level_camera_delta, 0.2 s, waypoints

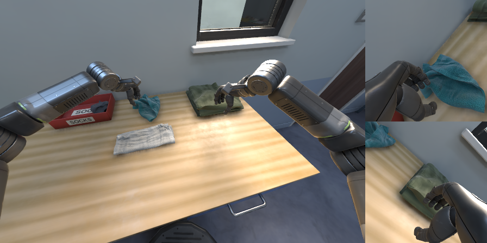R 171 337 426, -3 100 9, -33 -9 94, 52, tips 15 14 124, 21 80 125, 4 80 125, -12 80 122, -28 82 109. L -241 367 516, 1 100 9, -8 9 -99, 36, tips 15 -21 124, 21 -72 125, 4 -72 125, -13 -72 122, -28 -74 109. Base. Head 1 36. Camera 1270, 0 71 70, 100 0 0

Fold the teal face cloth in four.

R500500500499499500499t500500500i500500500m500500500r500500500l500500500 L460518554501480501497t500499501i500500501m500500500r500500500l500500500 B500500500 E502500
